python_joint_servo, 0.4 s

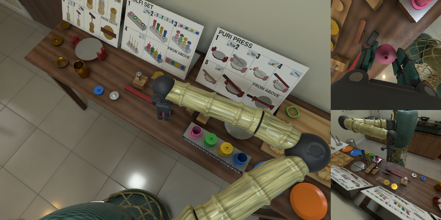R joints 112 62 74 128 -81 -86 -15, 571 -245 138, 1 1 -100, -98 18 -1, 49. Torso joints 556. Base. Camera 207 -256 1043, 38 1 -93, -1 -100 -1
arm.servo_j([1.947, 1.081, 1.288, 2.239, -1.406, -1.494, -0.263])
arm.gripper.move(0.049)
torso.move(0.556)
base.move(0.000, 0.000, 0.000)

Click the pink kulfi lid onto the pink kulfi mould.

arm.servo_j([2.006, 1.330, 1.280, 2.321, -1.402, -1.598, -0.367])
arm.gripper.move(0.039)
